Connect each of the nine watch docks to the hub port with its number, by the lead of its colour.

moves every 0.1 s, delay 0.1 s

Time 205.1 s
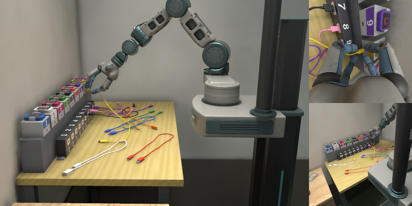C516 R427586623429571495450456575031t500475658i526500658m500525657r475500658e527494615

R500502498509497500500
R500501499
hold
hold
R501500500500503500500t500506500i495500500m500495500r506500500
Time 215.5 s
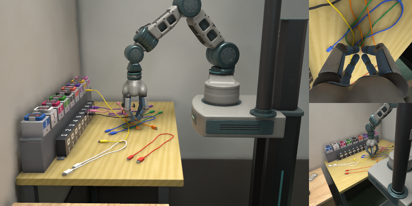C516 R482609574500600500586500449017t500482657i518500657m500518658r482500657e532495589

R503520496
R501513498
R501508499
Rt500504500i496500500r504500500
Rt500499500i501500500
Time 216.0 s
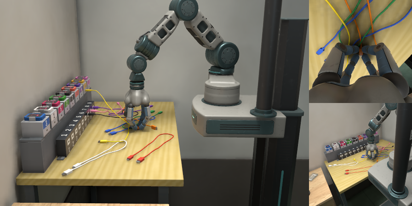C516 R483615573499600500586501449018t500481657i518500657m500518657r482500657e530497588

Rr504500500
Rr502500500
R501506500t500506498i492500497m500493497r507500496
hold
Rm500493497
Rt500504499
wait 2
R503506497500498499500
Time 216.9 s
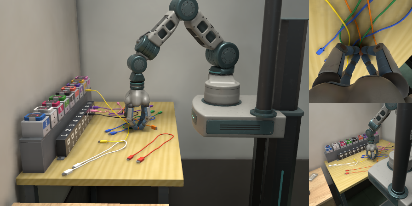C516 R483615573499600500586501449015t500483656i517500656m500517656r485500656e530497588

R506505494500495499500
R511505488500493499500
R516505483499492499500
R520504478499491499500e500494491
R521504476499490498500e498491491
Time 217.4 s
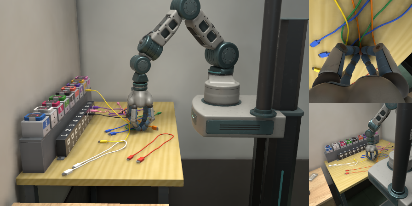C516 R488615567498600501591502459014t500483657i516500656m500516656r485500656e532495585

R520504477500490498500e497494489
R519503479500491498500e498494490
R517503482499492499500e498495492
R513503486499493499500e498497494
R509503491499495498500e496499496
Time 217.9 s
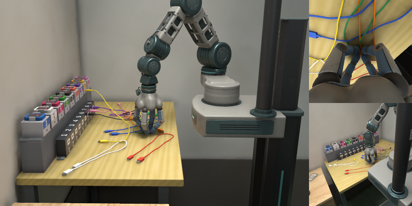C516 R496615558498600501596502473014t500483657i516500656m500516656r485500656e532492581

R506503494499497498500e496499498
R504503496499498499500
hold
hold
hold
